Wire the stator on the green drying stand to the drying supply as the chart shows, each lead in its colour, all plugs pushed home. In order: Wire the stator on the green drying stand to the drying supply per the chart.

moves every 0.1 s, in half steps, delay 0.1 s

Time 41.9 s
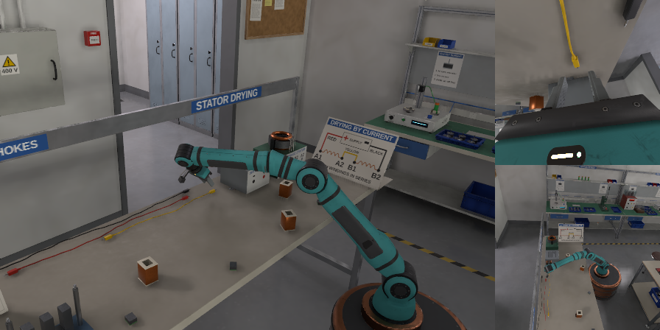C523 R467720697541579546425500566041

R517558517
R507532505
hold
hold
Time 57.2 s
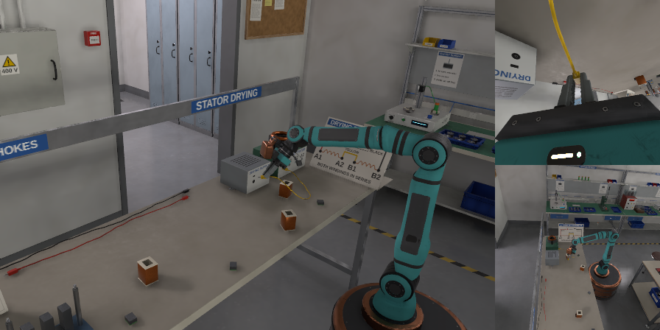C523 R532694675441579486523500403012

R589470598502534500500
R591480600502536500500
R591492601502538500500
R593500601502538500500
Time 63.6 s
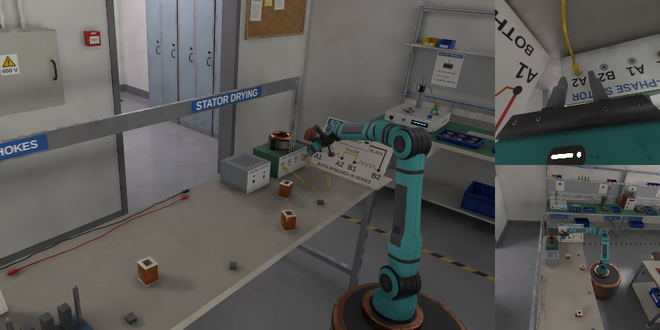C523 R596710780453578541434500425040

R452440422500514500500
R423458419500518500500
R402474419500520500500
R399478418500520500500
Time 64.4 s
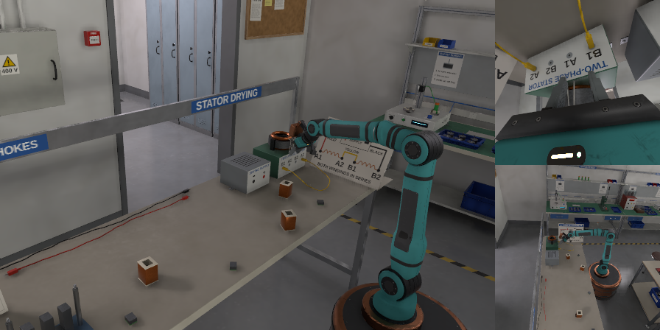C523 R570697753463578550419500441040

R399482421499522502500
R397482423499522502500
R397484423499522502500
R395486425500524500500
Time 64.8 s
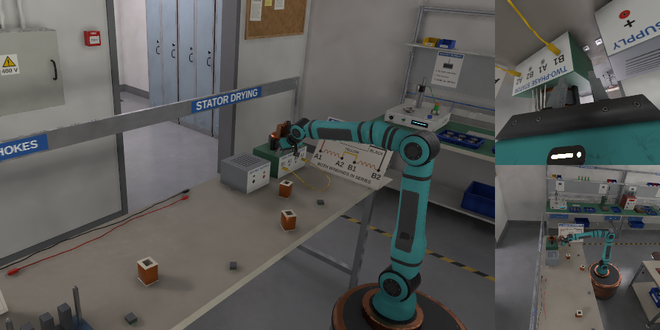C523 R552694739470578555412500453040

R395488428500526500500
R394490428500526500500
R394490432499526502500
R393492433499526502500
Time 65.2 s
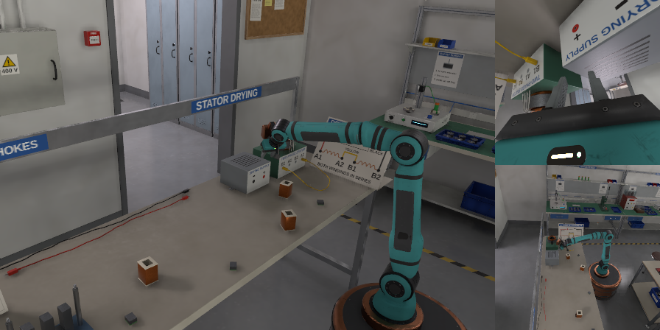C523 R533692727480578559406500467040

R393496434500528500500
R392498434500528500500
R392504436500526500500
R392508437500526500500
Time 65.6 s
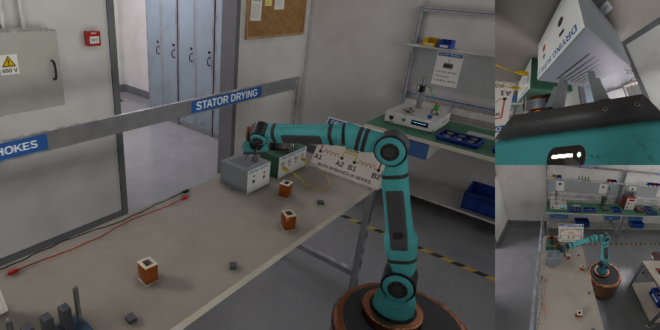C523 R513692715490578561401500484040

R392514438500524500500
R390518440500524500500
R389524443500524502500
R392528445500524502500
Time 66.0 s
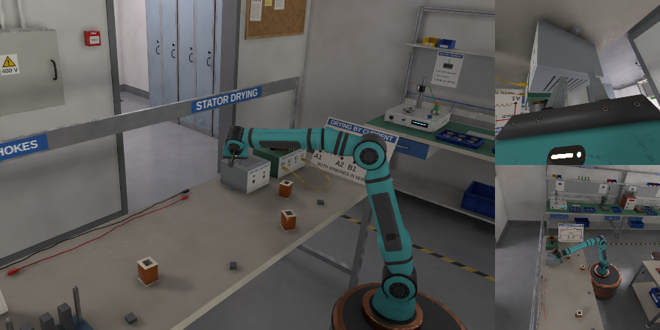C523 R493695704499578562400500499040

R392534447500522500500
R391538449500520500500
R392544451500520500500
R394546452500520500500
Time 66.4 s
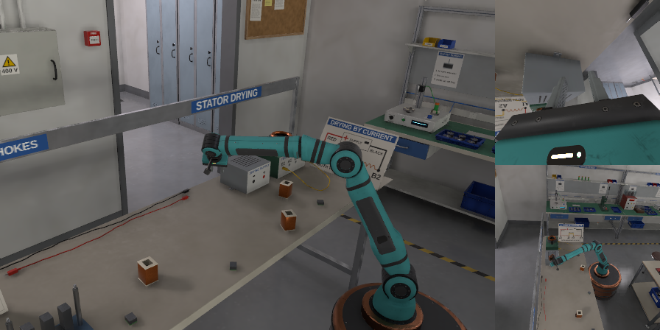C523 R473701695508578562401500513040

R394546451500520500500
R394546452500518500500
R396546452500518500500
R403544455500516500500
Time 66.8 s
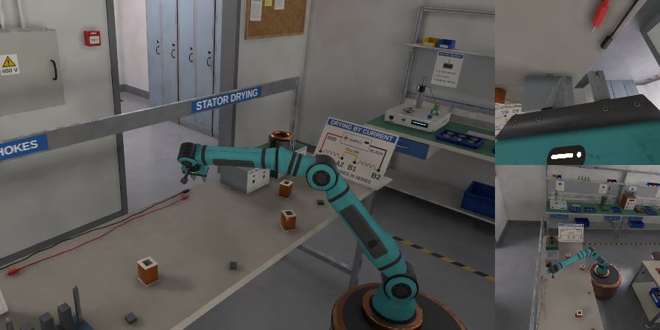C523 R454710686515578560403500524040

R420536463500514500500
R440524474501510502500
R469510487501506502500
hold
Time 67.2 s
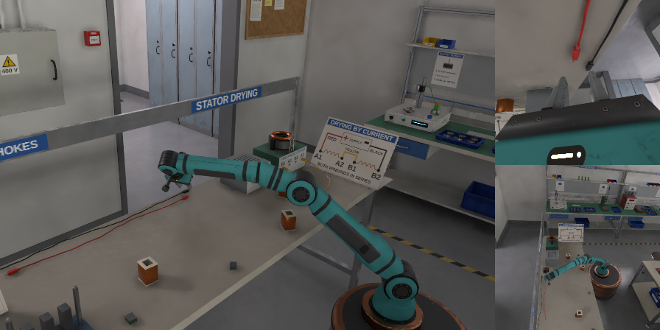C523 R440717680520578559405500533040

R501498497
hold
hold
hold
hold
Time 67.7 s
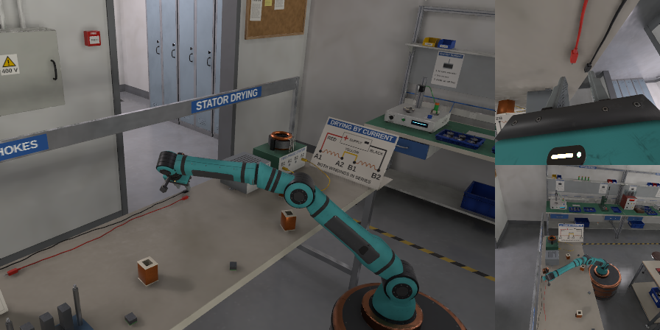C523 R439717679520578559406499533040

R503496501
R505494502
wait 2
R502496499
hold
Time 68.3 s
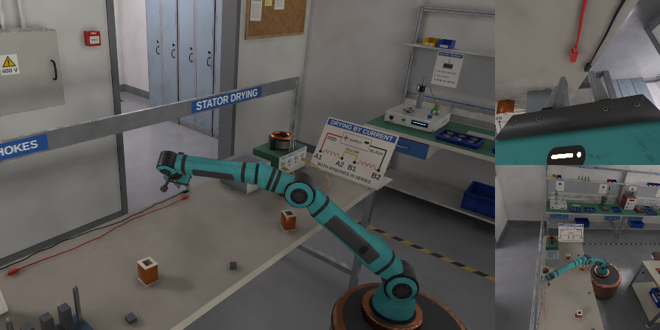C523 R439717680520578559406499533040

hold
R502512499500500500503
R503528501500500500505
R502548506
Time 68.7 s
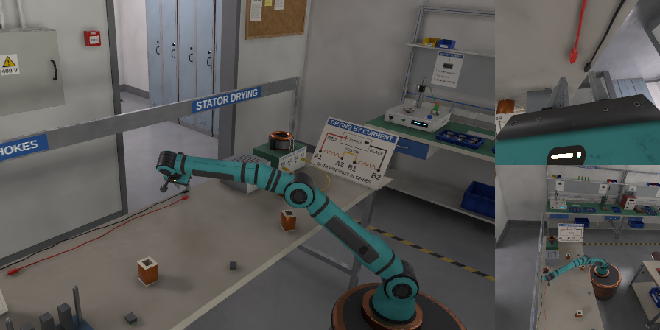C523 R439717680520578559406499533043

R503554509
R505550509
R505538507
R505520502
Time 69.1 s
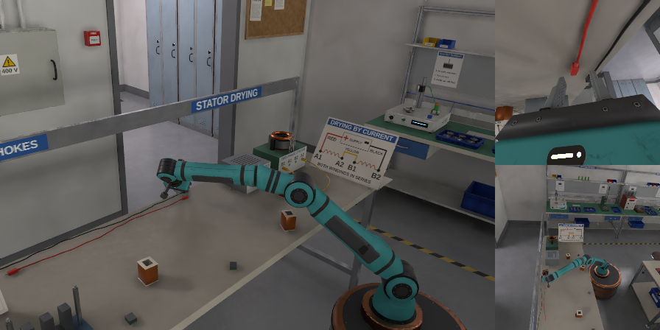C523 R439727681520578559406500533045

hold
hold
R502496499500500500496
hold
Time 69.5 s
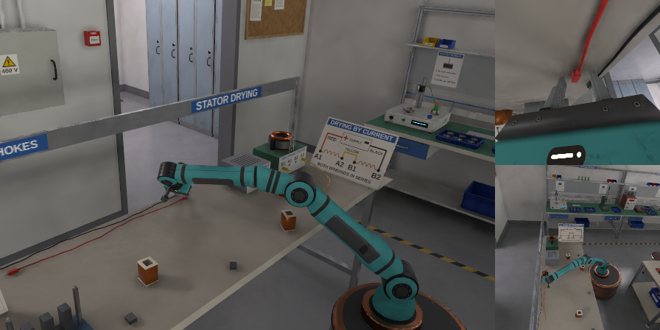C523 R439730681520578559406500533045

hold
hold
R502494499500500500460
hold
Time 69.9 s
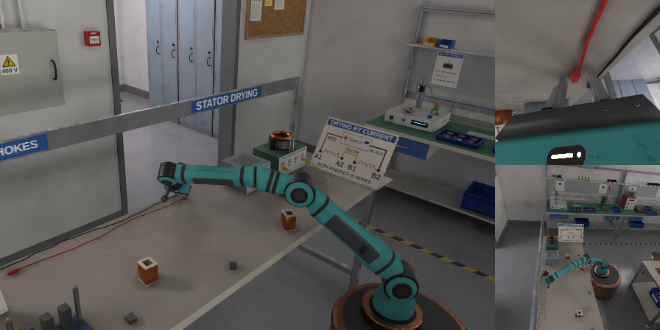C523 R439730681520578559406500533041

R502496499
hold
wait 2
R504472501
R509448501
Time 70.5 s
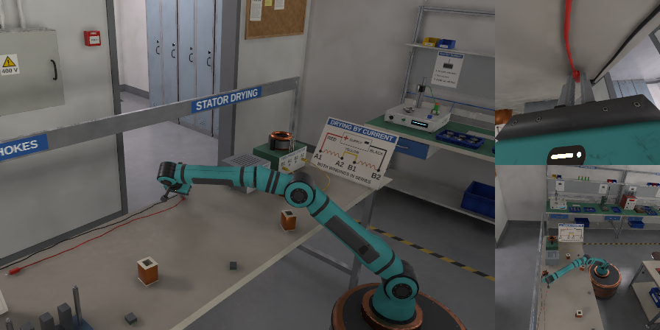C523 R439730681521578559406500533012

R532424501501496502500
R559424500500490500500
R591440500500484500500
R614462501500480500500
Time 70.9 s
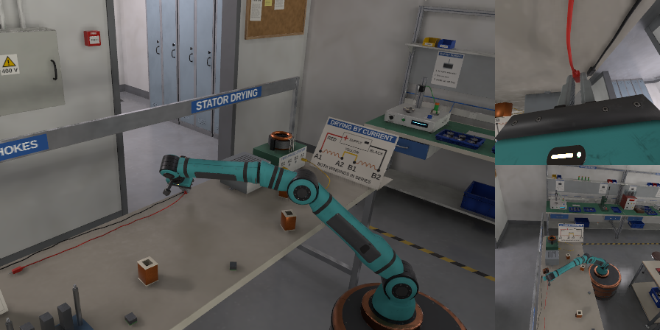C523 R443720682519578560405500531012

R628482502501478502500
R632486500501476502500
R633486499500476500500
R632486498500476500500
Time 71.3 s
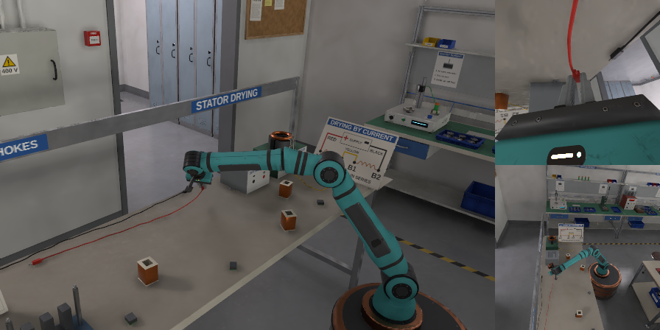C523 R464715682511578562402499518012

R631486499500476500500
R633484500500476500500
R632484499500476500500
R632486496500478500500
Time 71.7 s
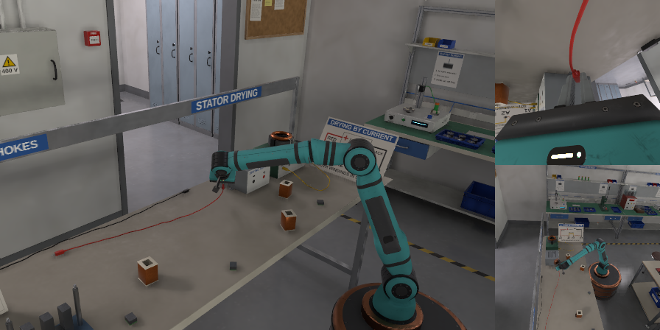C523 R487713682501577563400499503012

R632486491500478500500
R633486488500478500500
R633486486500476500500
R633488483500476500500
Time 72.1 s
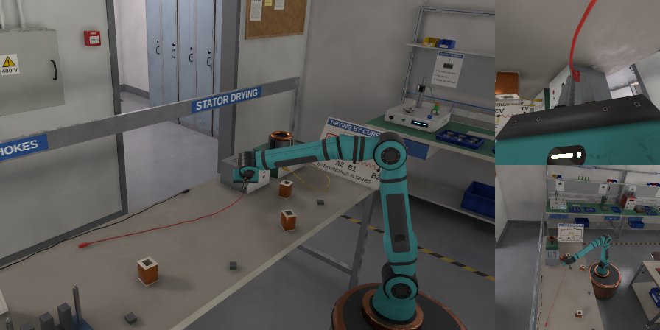C523 R510711681492577563401499489012

R631488479500478498500
R631490476500478498500
R630490478500478500500
R632492485500478500500
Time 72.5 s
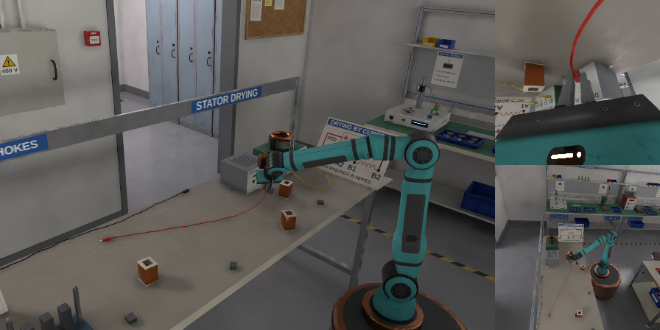C523 R533710678484577562403500475012

R633492496500480500500
R629496512500480500500
R627500532500482500500
R620504549500484500500
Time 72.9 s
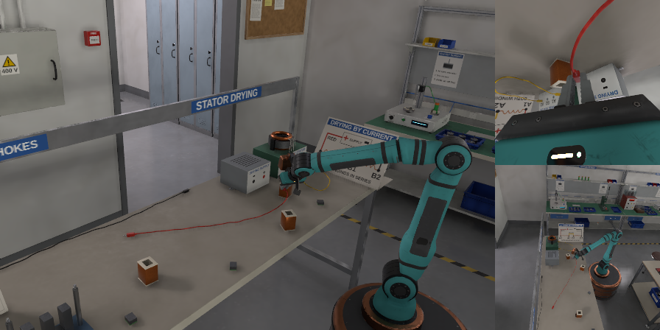C523 R556709676475577559407500462012

R612506567500486500500
R603508582502486501500
R592508593502486501500
R581508602503486499500
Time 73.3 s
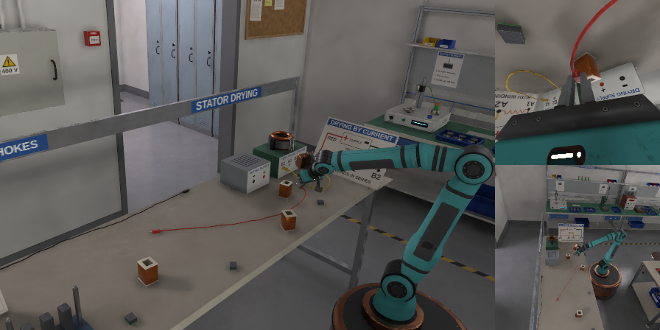C523 R576710687469577556412499453012

R566506611503486499500
R553506618503484499500
R536506627503482499500
R521504631501478498500
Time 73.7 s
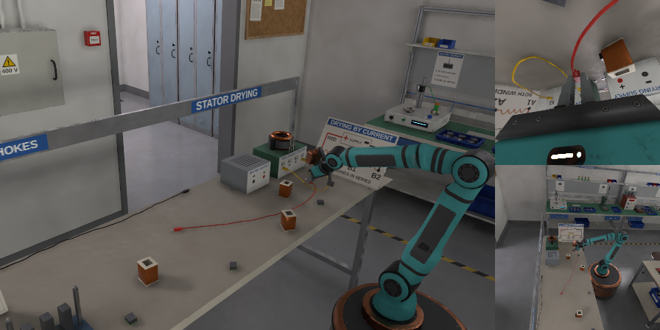C523 R588712706464576553417499445012

R504502633500478500500
R494500631502476501500
R486500628502476501500
R481502625503476500500
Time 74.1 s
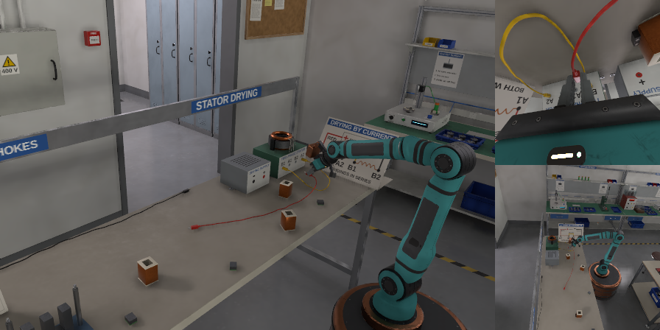C523 R590713729457577548425499434012

R470508610501482501500
R461514589501490501500
R455516563501496501500
R458514543
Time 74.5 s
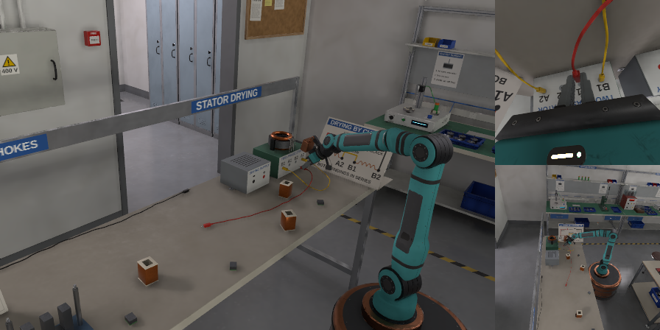C523 R585715750451576543433499426012

R470508524
hold
R496498501
hold
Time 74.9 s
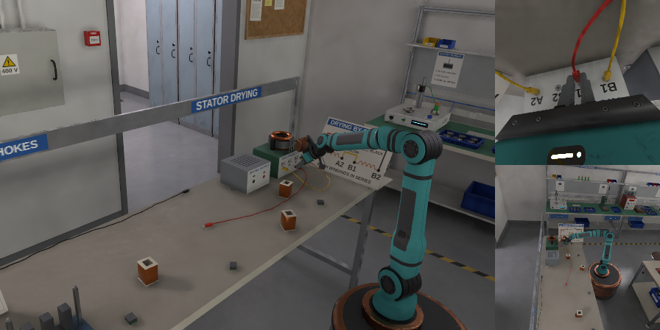C523 R580717756451576543434500425012

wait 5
R500498497
hold
hold
R490500506
R481502514
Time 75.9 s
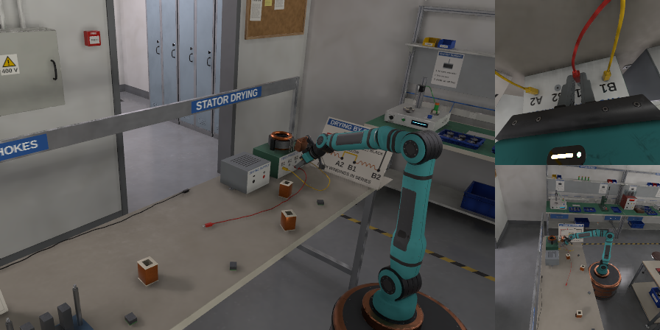C523 R579717756451576543434500425012

R476502518
R481500517
R485496513
R485496513
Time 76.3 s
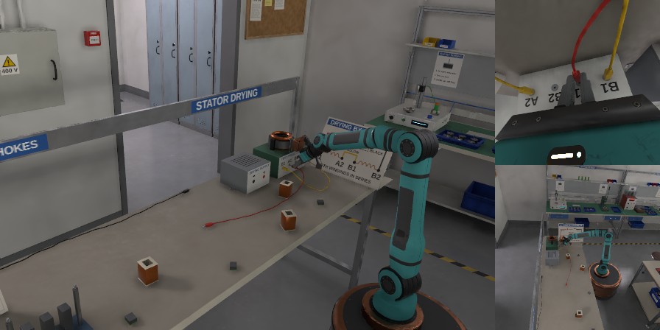C523 R576718759451576543434500425012

R484496512
R481496514
R484496512
R484496512
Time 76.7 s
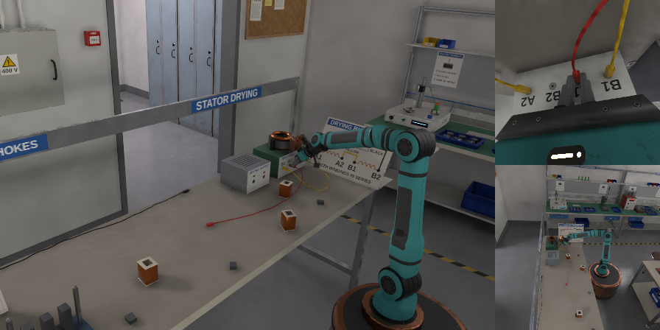C523 R574718761452577542433500425012

R487496509
hold
R494498502
R497498500
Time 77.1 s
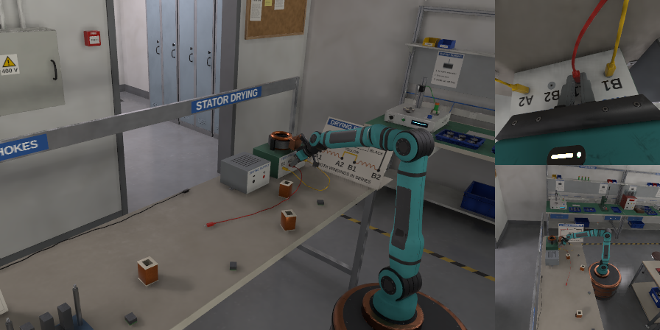C523 R573718761453578542434500425012

R500498497
R502498496
hold
hold
